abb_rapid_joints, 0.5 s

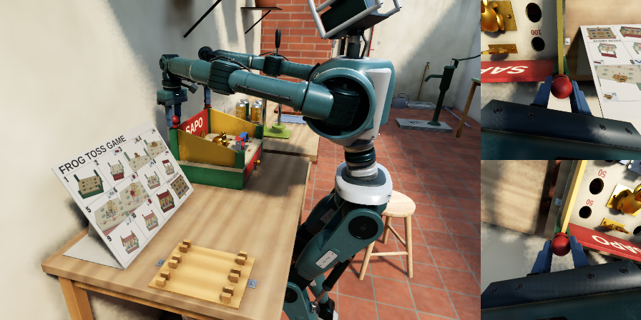R joints 95 21 -84 37 -93 98 163, 637 -259 247, 0 0 -100, -55 83 0, 31. L joints 101 4 -102 39 -75 90 -157, 621 77 238, 3 1 -100, 20 98 1, 31. Torso joints 408. Base. Camera 44 1018 563, 29 -87 -40, -95 -32 1
T_ROB_R: MoveAbsJ [95.2,21.1,-84.0,37.3,-93.3,98.3,162.8], vmax, fine, tool0;
T_ROB_R: g_MoveTo 31.4;
T_ROB_L: MoveAbsJ [100.7,3.7,-102.5,39.2,-75.5,89.7,-157.2], vmax, fine, tool0;
T_ROB_L: g_MoveTo 31.4;
Set_torso [408.4];
Set_base [0.0,0.0,0.0];

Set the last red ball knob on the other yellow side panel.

T_ROB_R: MoveAbsJ [95.1,20.7,-84.1,36.2,-93.3,98.2,162.1], vmax, fine, tool0;
T_ROB_R: g_MoveTo 46.4;
T_ROB_L: MoveAbsJ [100.6,3.8,-102.5,39.6,-75.6,89.7,-157.6], vmax, fine, tool0;
T_ROB_L: g_MoveTo 46.4;
Set_base [0.0,0.1,0.0];
